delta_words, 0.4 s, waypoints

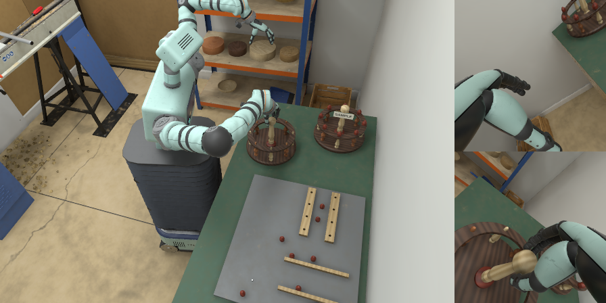R 105 967 1009, 0 100 -2, 58 2 81, 38, tips 13 14 105, 20 65 106, 6 65 106. L 92 867 1438, 0 100 0, -99 0 10, 81, tips 13 10 103, 18 -89 104, 3 -90 105. Base. Camera 2014, -6 75 66, 100 8 0

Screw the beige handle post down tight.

R right 1 down 1 away 1 tipaway 1 ccw 34 tipleft 1 close 11t499506499i500494500m500494500 L right 1 tipaway 0 B500500500
